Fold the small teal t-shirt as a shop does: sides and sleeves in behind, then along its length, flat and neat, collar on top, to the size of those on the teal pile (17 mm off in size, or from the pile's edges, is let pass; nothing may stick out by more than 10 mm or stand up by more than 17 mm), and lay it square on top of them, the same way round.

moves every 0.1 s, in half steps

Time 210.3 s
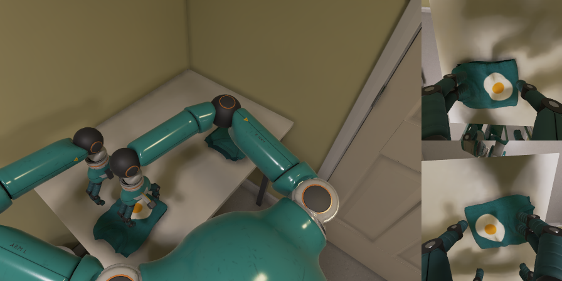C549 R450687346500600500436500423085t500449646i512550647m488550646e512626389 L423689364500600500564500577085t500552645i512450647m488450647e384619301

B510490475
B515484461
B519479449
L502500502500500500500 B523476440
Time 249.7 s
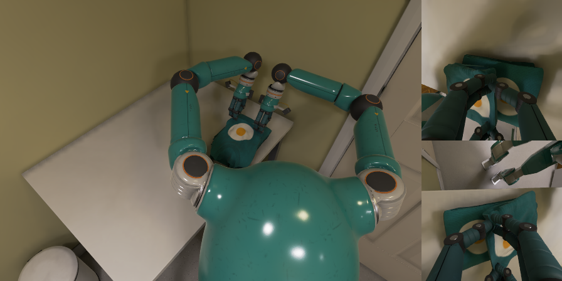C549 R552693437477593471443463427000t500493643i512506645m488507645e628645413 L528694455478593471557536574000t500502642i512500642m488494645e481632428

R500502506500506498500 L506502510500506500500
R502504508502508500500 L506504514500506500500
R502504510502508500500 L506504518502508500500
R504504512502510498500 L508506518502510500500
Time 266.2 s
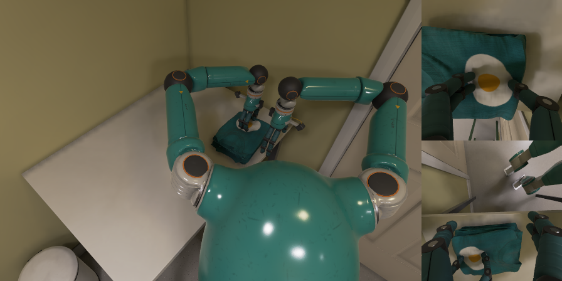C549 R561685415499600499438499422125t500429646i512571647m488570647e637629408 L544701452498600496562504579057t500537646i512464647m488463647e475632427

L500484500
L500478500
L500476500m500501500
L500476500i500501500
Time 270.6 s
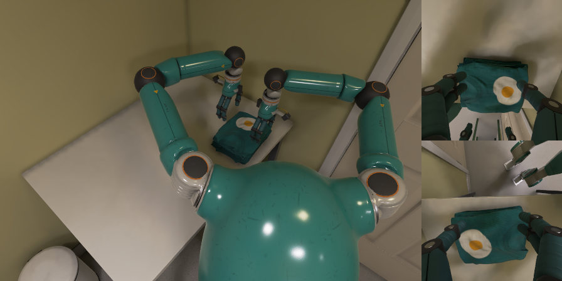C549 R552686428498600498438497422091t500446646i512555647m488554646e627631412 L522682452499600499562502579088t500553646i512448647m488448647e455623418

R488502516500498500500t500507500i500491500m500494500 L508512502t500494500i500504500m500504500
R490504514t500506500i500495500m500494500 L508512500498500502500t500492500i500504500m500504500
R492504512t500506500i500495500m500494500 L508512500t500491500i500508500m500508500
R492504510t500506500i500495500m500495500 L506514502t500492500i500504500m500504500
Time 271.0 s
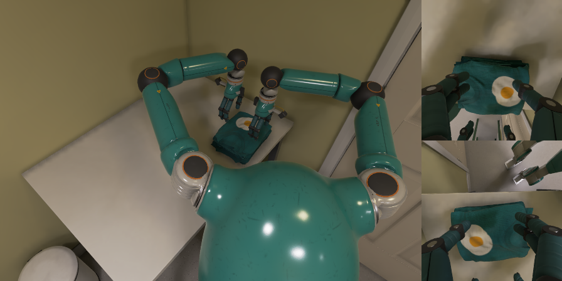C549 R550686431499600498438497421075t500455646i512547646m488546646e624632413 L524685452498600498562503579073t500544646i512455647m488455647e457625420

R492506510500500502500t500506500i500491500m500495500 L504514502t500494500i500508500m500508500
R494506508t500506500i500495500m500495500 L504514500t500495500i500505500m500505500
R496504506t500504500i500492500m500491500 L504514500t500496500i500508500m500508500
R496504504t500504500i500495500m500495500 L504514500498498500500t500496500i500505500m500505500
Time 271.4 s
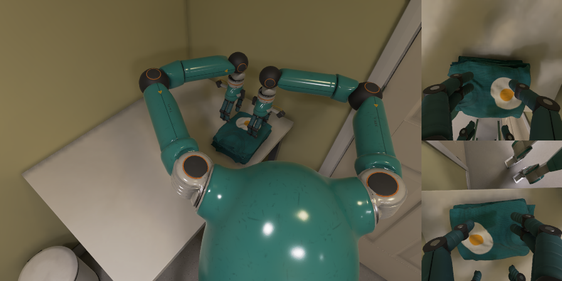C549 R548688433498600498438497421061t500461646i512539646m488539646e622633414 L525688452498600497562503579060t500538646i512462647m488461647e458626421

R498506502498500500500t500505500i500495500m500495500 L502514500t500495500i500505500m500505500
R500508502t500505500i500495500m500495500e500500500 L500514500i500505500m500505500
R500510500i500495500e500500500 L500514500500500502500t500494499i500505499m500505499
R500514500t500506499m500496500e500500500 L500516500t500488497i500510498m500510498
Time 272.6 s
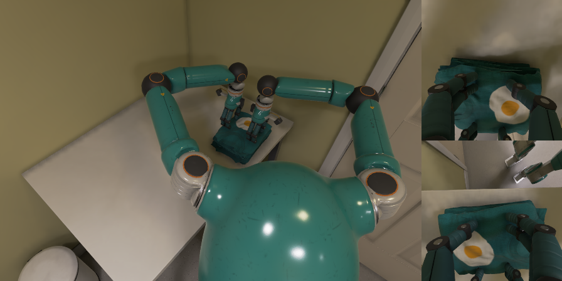C549 R548697433498600497438496421049t500467645i512532646m488532646e622637414 L525698452497600497561504579048t500533646i512468647m488468647e459631422

R500514500 L500512500
R500512500 L500512500
R500510500 L500510500
R500506500 L500506500
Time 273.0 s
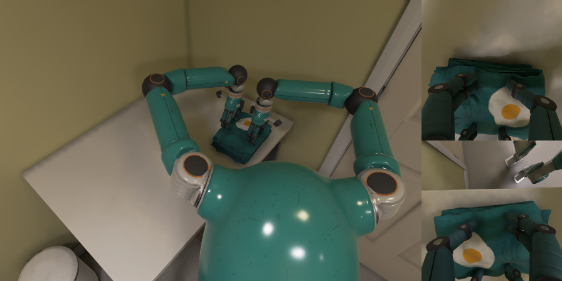C549 R548699433498600497438496421049t500467645i512532646m488532646e622639415 L525701452497600497561504579048t500533646i512468647m488468647e459632422

hold
Lm500499500
hold
L500500500
R500494500 L500494500
R500488500 L500486500
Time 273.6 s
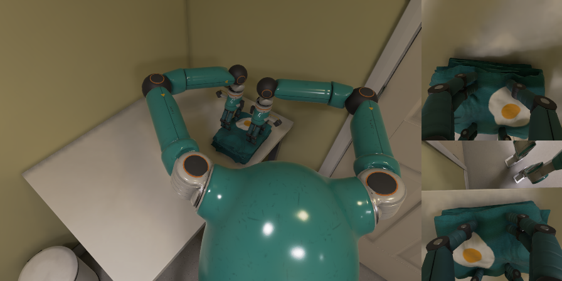C549 R548698433498600497438496421049t500467645i512532646m488532646e622638415 L525700452497600497561504579048t500533646i512468647m488468647e459632422

R500482500 L500480500
R500480500 L500478500
R500478502 L500478500
R500478500t500498500i500502500m500502500 L500480500t500502500i500498500m500498500
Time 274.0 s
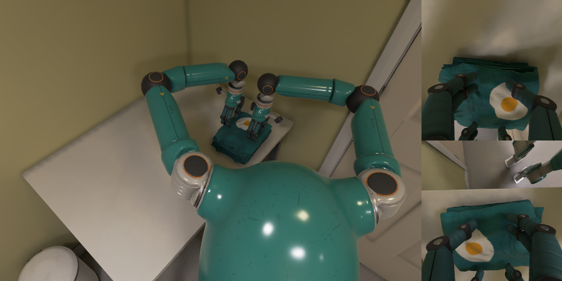C549 R548695433498600497438496421049t500467645i512532646m488532646e622636414 L525696452497600497561504579049t500533646i512468647m488468647e459630422

R502480498 L502482500
R504480494t500496500i500504500m500504500 L504484496t500504500i500496500m500496500e502488498
R512480486t500496500i500505500m500504500 L508486490t500504500i500496500m500496500e502488498
R518482476t500496500m500504500 L514490484i500496500e506490500
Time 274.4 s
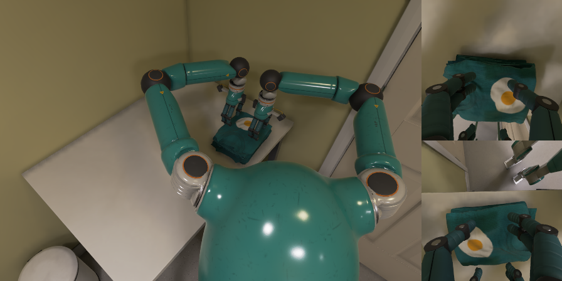C549 R550690431498600497438496421056t500463645i512536646m488536646e624634414 L526692451497600497561504579056t500537646i512464647m488464647e459628421

R524484468t500495500i500506500m500506500 L520492480t500506500i500494500m500494500
R526486464i500504500m500504500 L522492478t500504500i500496500m500496500
R524488464t500493500i500507500m500507500 L520496478502502498500t500506500i500494500m500494500
R520490466t500496500i500504500m500504500e526488490 L518500480i500496500
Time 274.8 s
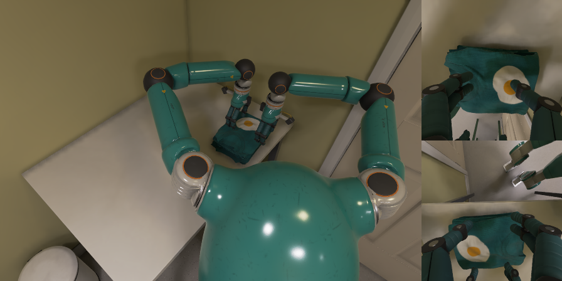C549 R555687423498600497438496421068t500457645i512542647m488542646e630632412 L530691446498600498562503579067t500543646i512459647m488459647e461626422

R518492468t500492500i500508500m500508500e522486490 L518504480500500500500t500504500i500496500m500496500
R516494472t500497500i500503500m500504500 L518508480t500503500i500497500m500496500
R514494474t500492500i500508500m500508500 L516514482
R512496476t500497500i500504500m500504500 L512516486t500502500i500498500
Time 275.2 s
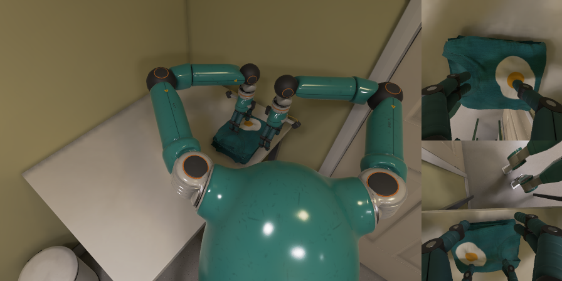C549 R558685417498600497438496421081t500450645i512548647m488548647e634630410 L534693442498600498562503579074t500546646i512456647m488455647e463627423

R508498482t500492500i500508500m500508500 L508516494
R506498488t500497500i500503500m500503500 L504516498
R504498492t500493500i500506500m500506500 L500516500
R502500494t500498500i500502500m500502500 L500518500
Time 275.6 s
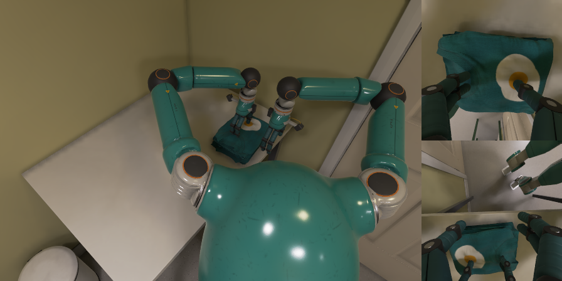C549 R560685414498600497438496421093t500444646i512554647m488554647e636629409 L535696441498600497562503579075t500547646i512455647m488454647e464628423

R500500496t500494500i500506500m500506500 L500520500
R500500496t500498500i500502500m500502500 L500518500
Rt500495500i500505500m500505500 L500516500
L500514500
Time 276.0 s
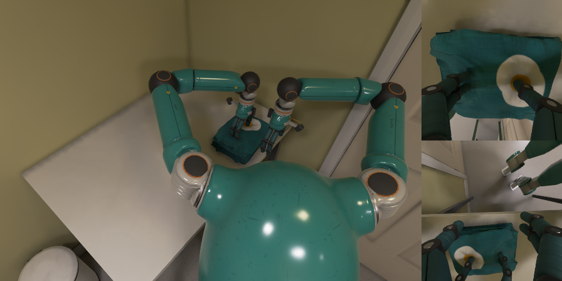C549 R560685413498600497438496421101t500440646i512558647m488558647e636629409 L535700441498600497562504579075t500547646i512455647m488454647e464630424

L500510500
hold
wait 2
L498494500
L498486500i500499500
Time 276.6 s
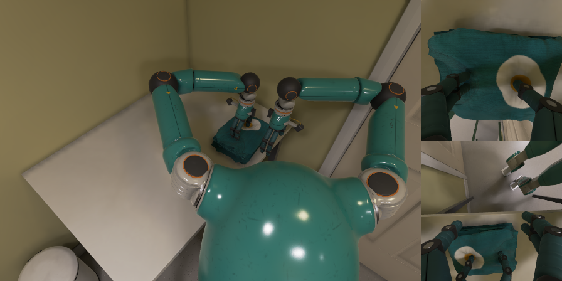C549 R560685413498600497438496421105t500438646i512560647m488560647e636629409 L535700441498600497562503579075t500547646i512454647m488454647e464631424

L500478500
L500474500
L500474500
L500474500t500501500i500499500m500499500
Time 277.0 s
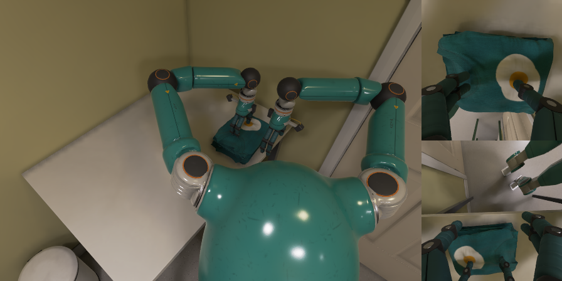C549 R560685413498600497438496421105t500438646i512560647m488560647e636629409 L535695441498600497562503579076t500547646i512454647m488454647e464628423

L500472500
L500472500t500504500i500496500m500495500
L496474502t500505500i500496500
L490476504502500498500t500504500
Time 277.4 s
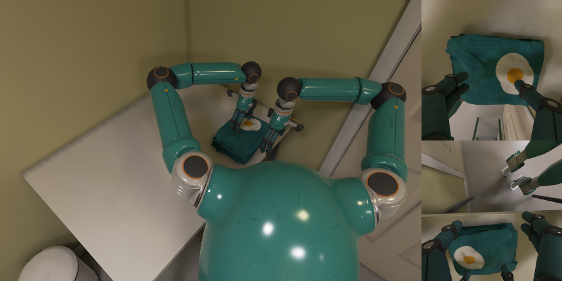C549 R560685413498600497438496421105t500438646i512560647m488560647e636629409 L534689441498600497562503579082t500550646i512451647m488451647e463626423

L484476506t500506500i500494500m500494500
L480476508t500503500i500497500m500497500
L476478510t500507500i500492500m500492500
R502500500 L472480512t500502500i500497500m500498500
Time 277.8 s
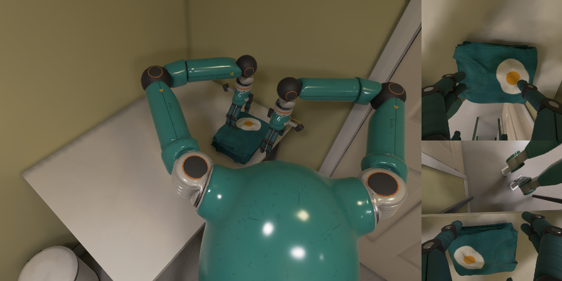C549 R560685413498600497438496421105t500438646i512560647m488560647e636629409 L530684443499600498562502579092t500555646i512446647m488446647e459624421

L468482512502502500500t500509500i500491500m500492500e476484484
L466482512t500502500i500498500m500498500e474490484
L464484514t500509500i500491500m500491500e474498486
L464486514500500498500t500502500i500498500m500497500e474500486
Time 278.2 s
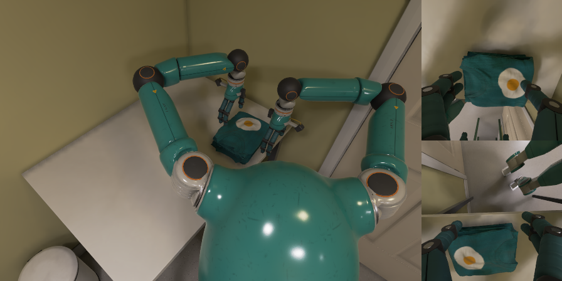C549 R560685413498600497438496421105t500438646i512560647m488560647e636630409 L523680446499600499562501578104t500561646i512440647m488440647e454622417

L466488514t500509500i500492500m500492500e476498486
L466492514t500502500i500498500m500498500e478496486
L470494512t500507500i500493500m500493500
L476494510502500500500
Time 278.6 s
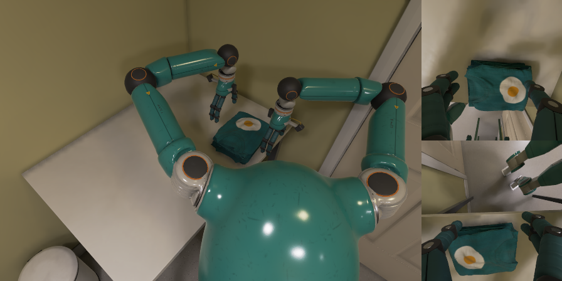C549 R560685413498600497438496421105t500438646i512560647m488560647e636629409 L516678449500600499563500578117t500567646i512434647m488434647e449621414

L486498506
hold
L500500500
hold
R498498500t500499500i500501500m500501500 L498500498
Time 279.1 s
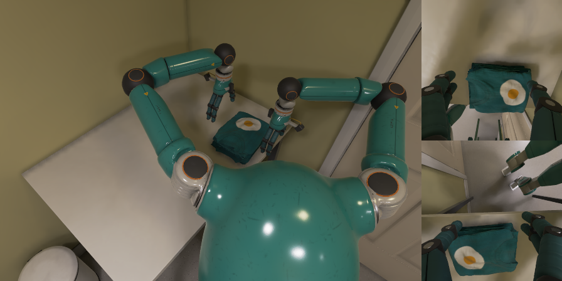C549 R560685413498600497438496421105t500438646i512560647m488560647e636629409 L514677450500600500563500578126t500572646i512429647m488429647e448622414

R496494496 L492496488
R496490492502502500500t500498500i500503500m500503500 L484492476500504500500
R494486490502506500500 L476490464500506500500
R492482490500506498500t500497500i500503500m500503500 L472488460500506500500t500501500i500499500m500499500
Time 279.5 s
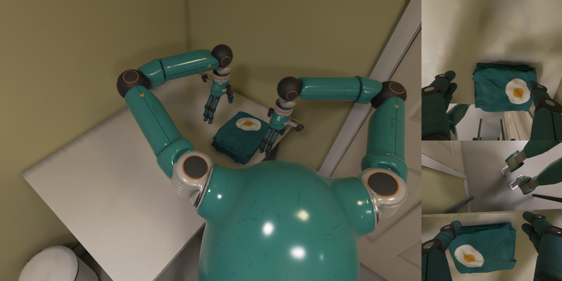C549 R559683412498600498437497423109t500437646i512562647m488562647e636628409 L510676445500600500564500577126t500572646i512429647m488429647e443621410

R490482488500506498500 L470486456500506500500
R490480486500508500500t500497500i500503500m500503500 L467486452500506500500
R490478486502508500500m500503500 L465484448498508502500
R490478484502508498500t500497500i500504500m500504500 L463484446498508502500t500501500i500499500m500499500
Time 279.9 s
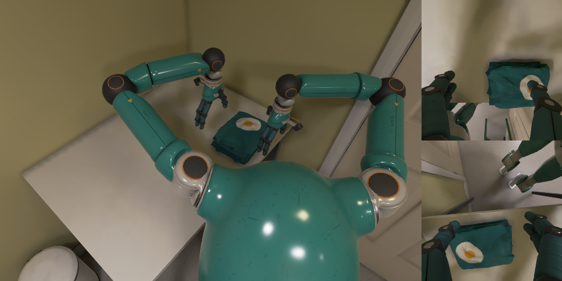C549 R557678409498600498433497426115t500433646i512565647m488566647e633625409 L503673435500600500568500573126t500573646i512428647m488428647e435620403

R490478484500508498500 L461484444500508500500
R490476484500508500500t500497500i500503500m500503500 L461484444500508500500
R490476486502510500500t500497500i500502500 L463484444498508500500
R490478486502510498500t500496500i500503500m500503500 L463484446498508500500t500501500
